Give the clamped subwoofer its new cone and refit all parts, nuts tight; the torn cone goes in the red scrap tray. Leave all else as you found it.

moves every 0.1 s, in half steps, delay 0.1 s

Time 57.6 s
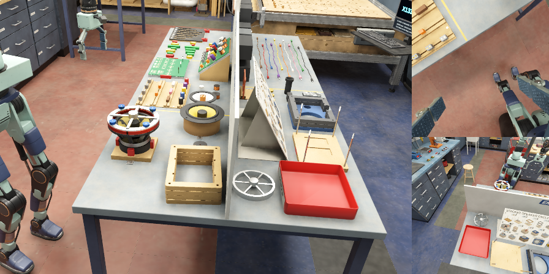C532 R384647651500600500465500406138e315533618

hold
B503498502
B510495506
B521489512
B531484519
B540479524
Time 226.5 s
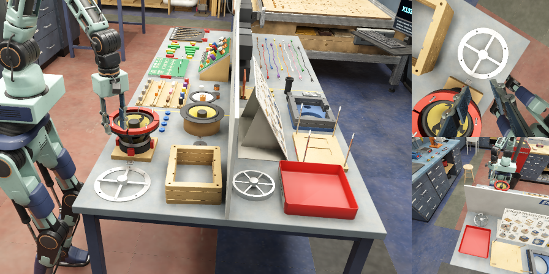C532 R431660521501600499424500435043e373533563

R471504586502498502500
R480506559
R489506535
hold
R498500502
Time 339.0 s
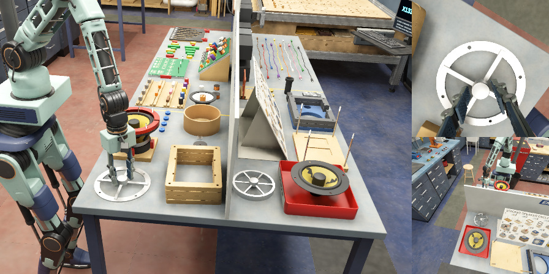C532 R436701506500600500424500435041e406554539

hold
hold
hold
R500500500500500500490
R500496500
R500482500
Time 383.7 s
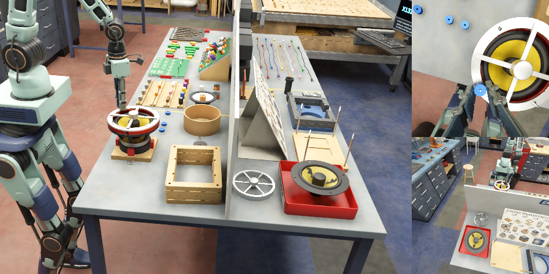C532 R426666575500600500544500410023e368529566

R501498506502516500500
R501498506502512500500
R501498506502514500500
R501498506502514500500
R501498506502512500500
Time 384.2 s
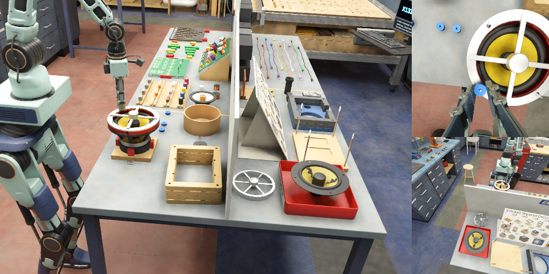C532 R426666575500600500529500404023e368529566

R501498506502512500500
R501498506502514500500
R501498506502514500500
R501498506502514500500
R501498506502514500500
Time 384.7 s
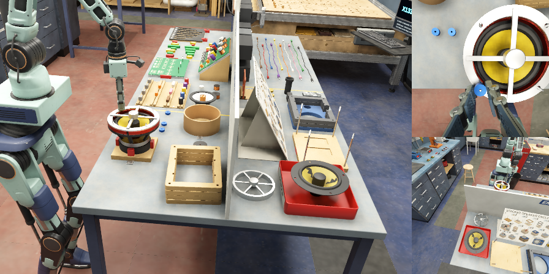C532 R426666575500600500518500402023e368529566

R501498506502514500500
R501498506502514500500
R501498506502514500500
R501498506500514500500
R501498506500514500500
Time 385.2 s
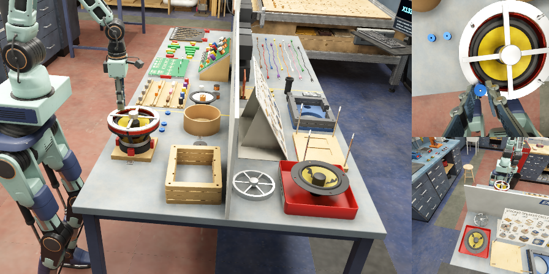C532 R426666575500600500506500400023e368529567

R500500500500496500500
hold
hold
hold
hold
R500500502500498500513
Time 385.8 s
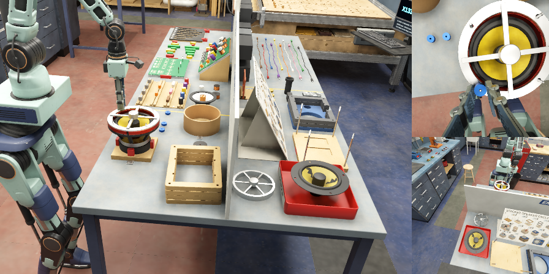C532 R426666575500600500505500400023e368529567

hold
hold
hold
R500494500
R500480500502500500500
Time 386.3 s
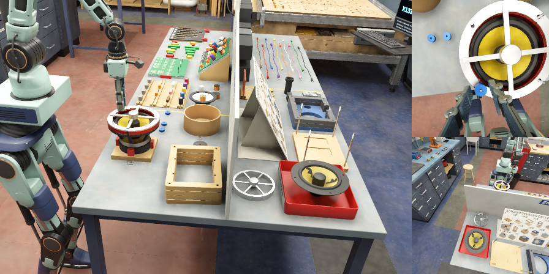C532 R426666575500600499506500400036e368529567

R511472510502506500500
R530476528500516500500
R553486548500524500500
R574492566500534500500
R585496577500540500500
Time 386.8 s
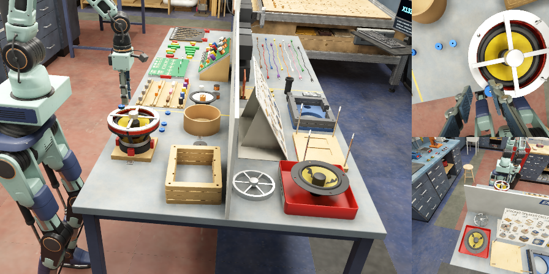C532 R432661580500600500495500400036e369530568

R591500584502542500500
R588514581502542500500
R578540571502542500500
R564568558501542498500
R548596542501542498500
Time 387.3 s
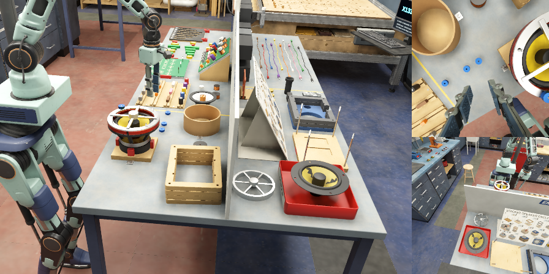C532 R453663600499600500461500408036e392539575

R532608527501540498500
R518606514501536498500
R507586504501530498500
R502560500501522498500
R502534500501512498500
